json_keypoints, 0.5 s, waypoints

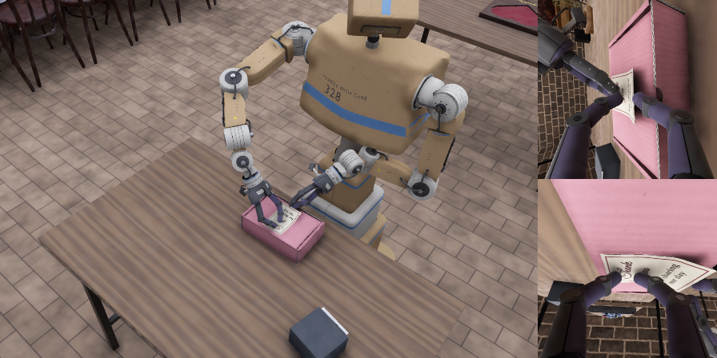R 458 -2 86, -1 62 -79, -100 -3 -1, 14, tips 0 -15 146, 0 16 147. L 368 4 97, 81 -35 -46, -50 0 -87, 11, tips 0 15 146, 0 -13 147. Base. Camera 1274 591 1282, -56 -43 -71, -64 77 3
{"right": {"points": [458.3, -76.2, 179.9, 474.7, -1.4, 86.0, 440.5, -2.3, 85.5], "thumb": [0.0, -15.2, 145.9], "index": [0.0, 15.6, 146.6]}, "left": {"points": [271.0, 46.8, 152.9, 360.7, 4.2, 83.8, 376.1, 4.4, 110.6], "thumb": [0.0, 14.5, 145.8], "index": [0.0, -13.1, 146.9]}, "base": [0.0, 0.0, 0.000]}

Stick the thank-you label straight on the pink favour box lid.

{"right": {"points": [458.5, -76.4, 174.0, 479.4, -2.4, 79.3, 435.1, -3.5, 79.0], "thumb": [0.0, -24.3, 148.7], "index": [0.0, 16.5, 147.6]}, "left": {"points": [266.9, 46.1, 152.3, 356.8, 3.4, 83.5, 372.1, 3.6, 110.3], "thumb": [0.0, 14.7, 145.9], "index": [0.0, -13.0, 146.4]}}
